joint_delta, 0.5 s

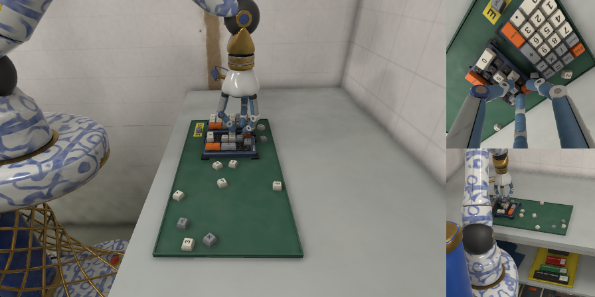R joints -18 40 -11 87 8 54 -9, 573 98 59, -1 -1 -100, 97 26 -1, 23, tips 0 -20 147, 17 10 147, -17 9 146. Torso joints 498. Base. Camera 554 -497 372, -4 84 -54, 100 3 -3

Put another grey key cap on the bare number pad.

R490495490501505502536499t500501500i500500500m500500500
